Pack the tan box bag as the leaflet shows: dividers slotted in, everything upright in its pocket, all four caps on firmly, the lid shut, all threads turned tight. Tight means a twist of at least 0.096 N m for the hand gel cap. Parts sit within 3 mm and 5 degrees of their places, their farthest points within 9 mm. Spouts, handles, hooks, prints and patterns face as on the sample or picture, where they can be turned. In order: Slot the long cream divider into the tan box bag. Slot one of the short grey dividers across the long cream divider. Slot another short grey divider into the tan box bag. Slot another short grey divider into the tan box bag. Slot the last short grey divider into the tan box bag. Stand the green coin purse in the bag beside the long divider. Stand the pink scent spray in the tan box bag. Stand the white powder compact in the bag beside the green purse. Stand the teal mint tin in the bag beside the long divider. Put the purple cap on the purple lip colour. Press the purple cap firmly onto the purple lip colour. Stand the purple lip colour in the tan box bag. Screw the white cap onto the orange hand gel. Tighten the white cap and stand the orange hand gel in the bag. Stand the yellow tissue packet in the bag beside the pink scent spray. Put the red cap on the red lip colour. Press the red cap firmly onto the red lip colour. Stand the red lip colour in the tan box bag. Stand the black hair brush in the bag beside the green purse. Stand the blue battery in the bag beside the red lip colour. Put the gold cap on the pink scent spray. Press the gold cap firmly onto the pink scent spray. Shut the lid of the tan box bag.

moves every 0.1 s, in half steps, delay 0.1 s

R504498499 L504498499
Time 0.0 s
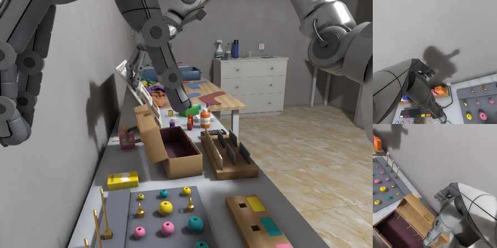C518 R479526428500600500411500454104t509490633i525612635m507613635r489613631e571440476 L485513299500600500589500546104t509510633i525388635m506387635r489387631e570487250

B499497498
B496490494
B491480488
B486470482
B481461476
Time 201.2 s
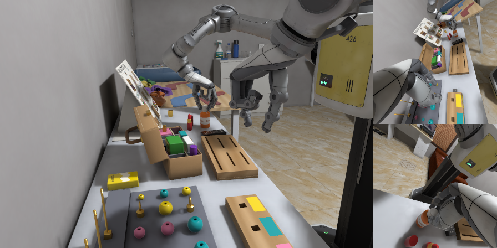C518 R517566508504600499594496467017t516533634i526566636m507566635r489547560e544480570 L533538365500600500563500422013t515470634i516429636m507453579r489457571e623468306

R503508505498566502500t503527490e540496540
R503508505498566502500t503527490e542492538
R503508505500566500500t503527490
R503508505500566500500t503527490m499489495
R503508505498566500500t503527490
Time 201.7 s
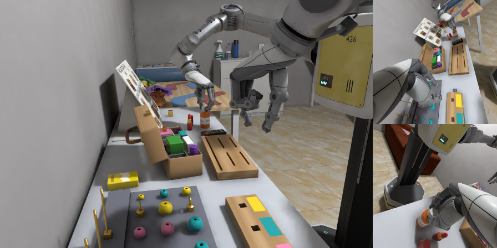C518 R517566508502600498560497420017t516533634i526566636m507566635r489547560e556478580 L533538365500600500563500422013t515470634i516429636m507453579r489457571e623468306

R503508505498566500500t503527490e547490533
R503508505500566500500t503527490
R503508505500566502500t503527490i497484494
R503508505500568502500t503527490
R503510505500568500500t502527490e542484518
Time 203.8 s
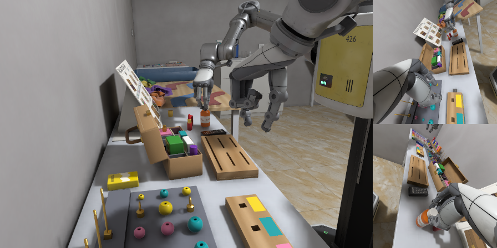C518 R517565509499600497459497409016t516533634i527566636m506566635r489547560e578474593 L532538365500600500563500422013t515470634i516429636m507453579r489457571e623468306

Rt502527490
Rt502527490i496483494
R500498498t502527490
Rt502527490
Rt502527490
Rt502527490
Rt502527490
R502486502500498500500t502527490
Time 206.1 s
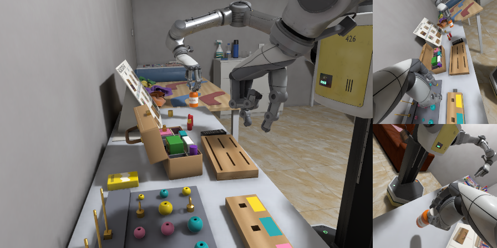C518 R506552542502600498561497421017t516533634i525566636m506566635r489547560e563475585 L532538365500600499563500422013t515470634i516429636m507453579r489457571e623468306

R486524546502450498500t500527490e453516469
R489528537502458498500t500527490
R493530527502466498500t500527490
R497532518502474498500t500527490
R498524510502482500500t500526490
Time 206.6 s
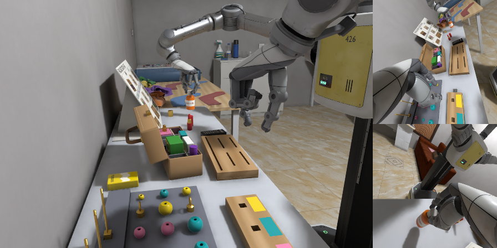C518 R502560553504600499589496454017t516533634i525566636m506566635r489547560e553480578 L532538365500600499563500422013t515470634i516429636m507453579r489457571e623468306

R501510504502492500500t500526490
Rt500527490
Rt500527490
Rt500527490
Rt500526490
Rt500526490
R502502498t500526490
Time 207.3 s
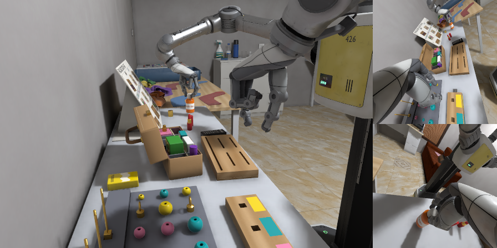C518 R502562554504600500591496459017t516533634i525566636m506566635r489547560e552480578 L532538365500600500563500422013t515470634i516429636m507453579r489457571e623468306

R502510498t499527490
R502516500t499527491m501489496
R502518500t499526490
R502516500t499527490
R502514500t499527490m499490496
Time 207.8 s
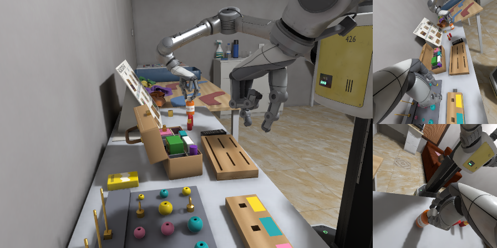C518 R502566554504600500591496459017t516533634i525566636m508566635r489547560e551482578 L532538365500600500563500422013t515470634i516429636m507453579r489457571e623468306

R502510500500508500500t499527490
R502508498500520500500t499527490
R500508500500536500500t499527490e507498505
R502510502500550500500t499527490
R502510502500560500500t499527490m500490496
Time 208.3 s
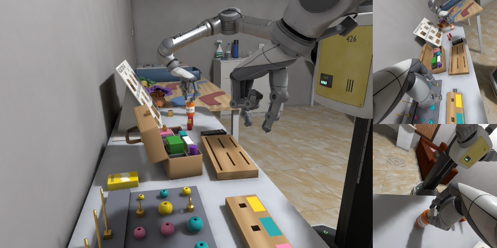C518 R501567554504600500582497443017t516533634i525566636m507566635r489547560e553482580 L533538365500600500563500422013t515470634i516429636m507453579r489457571e623468306

R504508501498564502500t499527490
R504508501498566502500t499527490
R504510503498566500500t499527490e542494528
R504508501498566500500t499527490e542490526
R502508498498566500500t499527490e546492527
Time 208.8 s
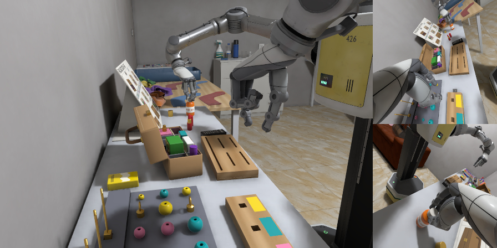C518 R502567554503600498544497410017t516533634i525565636m507566635r489547560e562481586 L533538365500600500563500422013t515470634i516429636m507453579r489457571e623468306

R504508499500564500500t499527490e550494527
R504508501500564500500t499527490e554492526
R504508501498566502500t499528490i498485494e553492524
R504508499498566502500t499528490m499491497e557496524
R504508499500564500500t499528490e557498523
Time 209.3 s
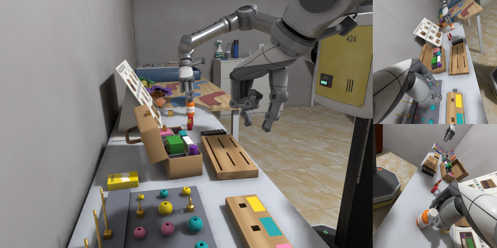C518 R502567554501600496481497402017t516532634i526564635m507565635r489547560e579477594 L533538365500600500563500422013t515470634i516429636m507453579r489457571e623468306

R506510501500564500500t500528490e553500520
R506510501500566502500t500528490
R506510501500566502500t500528490
R506510501498562500500t500528490
R504510499498558500500t500528490
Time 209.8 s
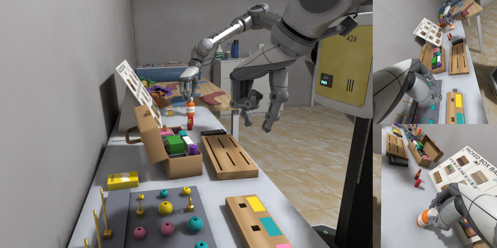C518 R502567554499600497430497429017t516532634i527565635m507566635r489547560e593478599 L533538365500600500563500422013t515470634i516429636m507453579r489457571e623468306

R504510499498556502500t500528490
R507508497500554502500t500528490
R507508497500556502500t500528490
R505510497498560500500t500528490
R505508497498562502500t500528490
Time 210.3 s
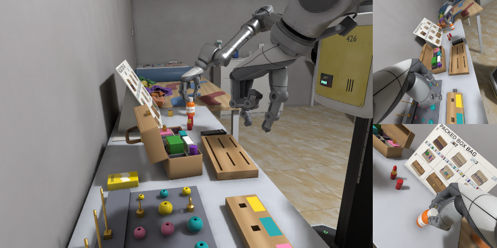C518 R502567554497600498404497471017t516533634i527565635m507566635r489547560e598480601 L533538365500600500563500422013t515470634i516429636m507453579r489457571e623468306

R504508499500564502500t500528490
R502510498500564500500t500528490
R502510498498554500500t500528490
R503508496500542500500t500528490
R504504499500524500500t500528490
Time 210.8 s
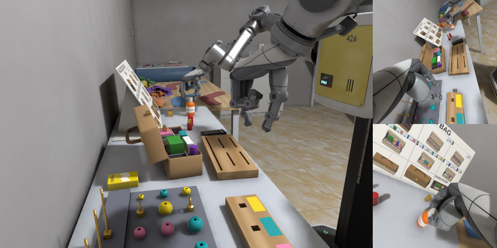C518 R502567554495600499403496523017t516533634i527565635m507566635r489547560e592480599 L533538365500600500563500422013t515470634i516429636m507453579r489457571e623468306

R502498498t500528490
R502494500t500528489
R502490500t500528490
R502490498500502500500t500528490m500490496
Rt500528490i496484494
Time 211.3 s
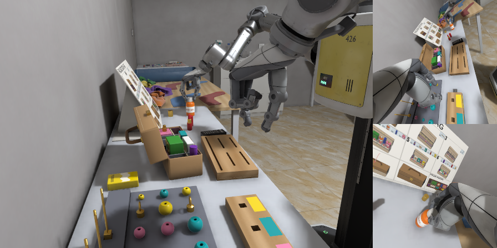C518 R502566554496600499405496530017t516533634i527565635m507566635r489547560e592480599 L532538365500600499563500422013t515470634i516429636m507453579r489457571e623468306

R502498498500500500500t500528490
R502498500t500528490
Rt500528490
Rt500528490
Rt501528490
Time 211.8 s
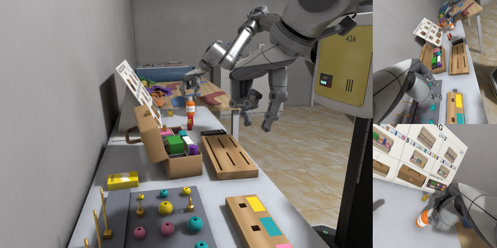C518 R502566553496600499405496530017t516533634i526565635m508566635r489547560e592480599 L532538365500600500563500422013t515470634i516429636m507453579r489457571e623468306

R502498500500490500500t501528490
R502498500500476500500t501528490
R502498502500460500500t501528489
R502498502500446500500t501528489
R502496502500438500500t501528490
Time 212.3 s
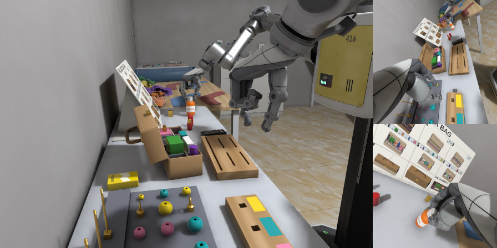C518 R502566554497600498400497504017t516533634i526565636m508566635r489547560e596480600 L533538365500600500563500422013t515470634i516429636m507453579r489457571e623468306

R502496502498436502500t501528490
R500496502498446502500t501528490
R500498502500460500500t501528490
R500500500500476500500t501528490
R502504498t501528489
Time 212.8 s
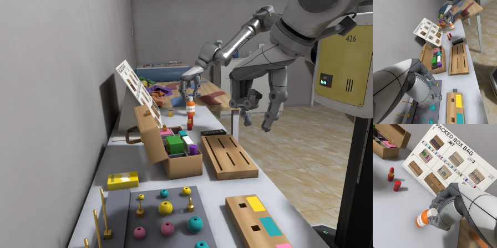C518 R502566554498600496407496462017t516533634i526565636m508566635r489547560e599480601 L532538365500600500563500422013t515470634i516429636m507453579r489457571e623468306

R502508498t501528489
R502510498t501528490
R502508500500510500500t501527490
R502508502500524500500t501527490
R502508502500538500500t501527490
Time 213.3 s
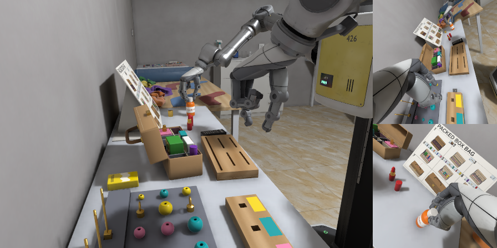C518 R502567553497600496405496469017t516533634i526565635m508566635r489547560e598480601 L533538365500600500563500422013t515470634i516429636m507453579r489457571e623468306

R502508502500550498500t501527490m499490495
R502508502500558498500t501527490
R502508502502562500500t501528490
R502508502502562500500t501528490m499490496
R502508502500560500500t501528490
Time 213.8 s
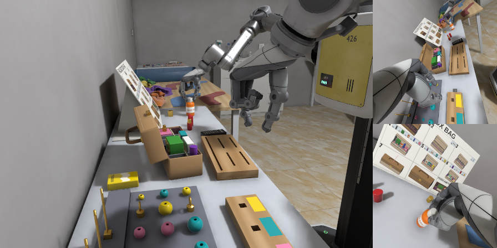C518 R502567553496600498402496518017t516533634i526565635m507566634r489547560e593481600 L533538365500600500563500422013t515470634i516429636m507453579r489457571e623468306

R502508502500560500500t501528490e446498484
R502508500502560500500t501528490e438498481
R502508500502560500500t501528490e433496476
R502508502502560498500t501528490
R502506502500560498500t501528490i497484495
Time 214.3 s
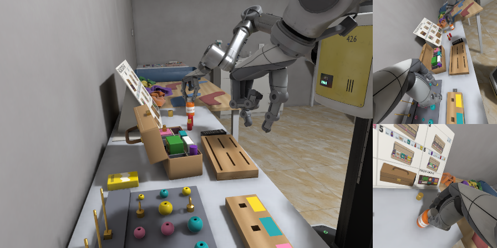C518 R502567553495600500424496565017t516533634i526565635m507566634r489547560e580480595 L533538365500600500563500422013t515470634i516429636m507453579r489457571e623468306

R502508502500560498500t501528490
R502508502502562498500t501528490
R502508502502560498500t501528490
R502508500502550498500t501528490
R502508502502540500500t501528490e458494472
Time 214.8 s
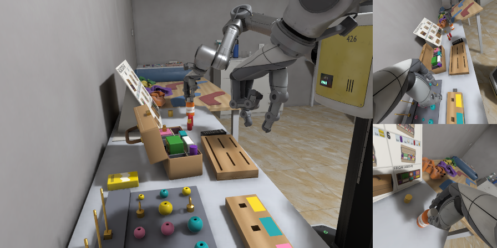C518 R502567553496600502466497594017t516533634i526565636m507566634r489547560e566479588 L533538365500600500563500422013t515470634i516429636m507453579r489457571e623468306

R502504502502524500500t501528490
R502498502t501528490i497484494
R502494502t501528490
R504490503t501528490
R504490503t501528490
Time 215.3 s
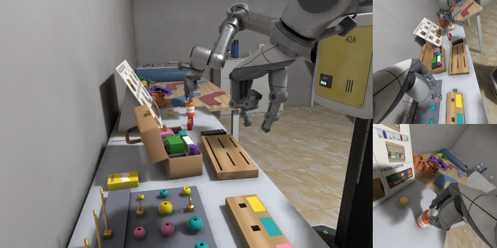C518 R502567554497600503476496597017t516533634i526565636m507566635r489547560e564478586 L532538365500600499563500422013t515470634i516429636m507453579r489457571e623468306

R502492500500500500500t501528490
Rt501528490
Rt501528490
Rt501528490
Rt501528489
Rt501528489
R502498500500488500500t501528489
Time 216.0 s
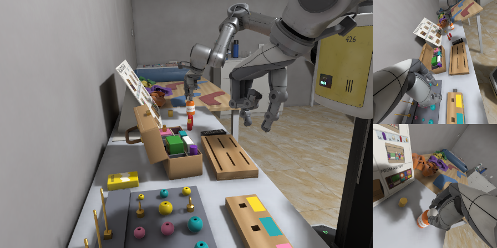C518 R502566554497600503476496597017t516533634i526565636m507566635r489547560e564478586 L532538365500600500563500422013t515470634i516429636m507453579r489457571e623468306

R502498500500474500500t501528490
R504498501500456500500t501527490
R504498501500440500500t501528490
R504498501500430502500t501528489m500490496
R502498500498428502500t501528489
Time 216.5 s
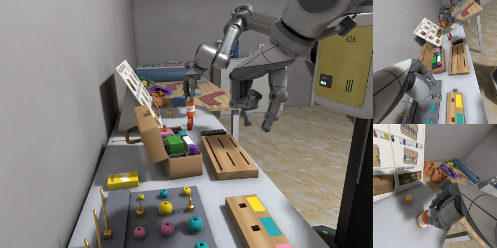C518 R502566554497600502443496582017t516533634i526566636m507566635r489547560e575479593 L533538365500600500563500422013t515470634i516429636m507453579r489457571e623468306

R502500502498428500500t501528489
R502498500500428500500t501528490
R504498501500428502500t501528490
R504498503498428502500t501528490
R502498502498428502500t501528490
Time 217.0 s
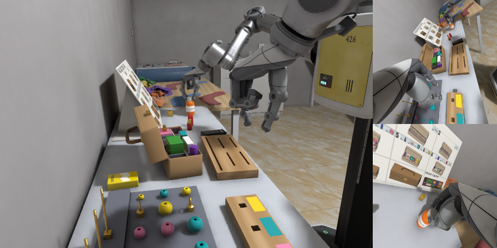C518 R502566553496600500405496531017t516533634i526565636m507566635r489547560e592480599 L532538365500600500563500422013t515470634i516429636m507453579r489457571e623468306

R502496500498430502500t501528489
R502496500498440502500t501528489
R500496502498454502500t501528489
R500502500498474500500t501528490
R502506500t501528490
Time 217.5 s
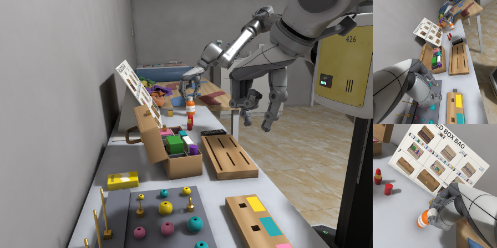C518 R502566554497600497402496479017t516533634i526566636m507567635r489547560e598480601 L532538365500600500563500422013t515470634i516429636m507453579r489457571e623468306

R502510498500498500500t501528490
R502510498500500502500t501528489
R502510500500510500500t501528489
R502510500500524500500t502528490
R500508498500540500500t502528490
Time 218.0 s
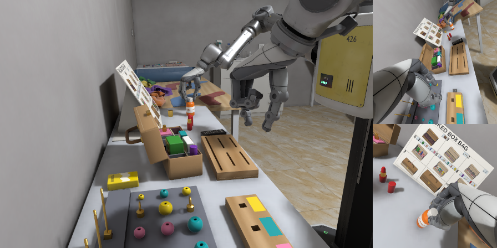C518 R502567554496600497402496482017t516533634i526565636m507566635r489547560e598480601 L533538365500600500563500422013t515470634i516429636m507453579r489457571e623468306

R502508498498554500500t502528490
R502510500498560498500t502528490
R502510500500562498500t502528490e450498487
R500510498500562500500t502528490
R500508498502562500500t502528490m499491497
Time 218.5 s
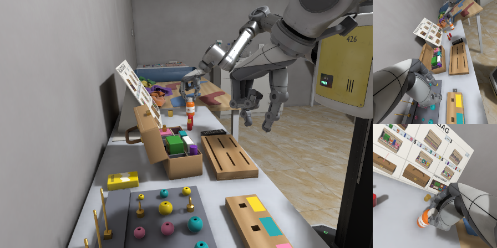C518 R502567554496600499405496530017t516533634i526565636m507566635r489547560e589480599 L533538365500600500563500422013t515470634i516429636m507453579r489457571e623468306

R502510498500562498500t502528490
R502510498500562498500t502528490
R502510500500564498500t502528490
R502510500502564498500t502528490m500490497
R500510498502562498500t502528490e428492462
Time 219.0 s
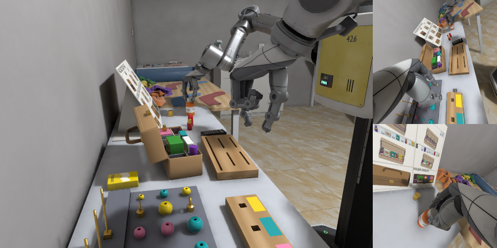C518 R502567554495600500431497572017t516533634i526565636m507566635r489547560e577480594 L533538365500600500563500422013t515470634i516429636m507453579r489457571e623468306

R500510498502562498500t502528490
R500510500500552498500t502528490
R500508500500540498500t502528490
R502504500500524498500t502528490
R502500502t502528490
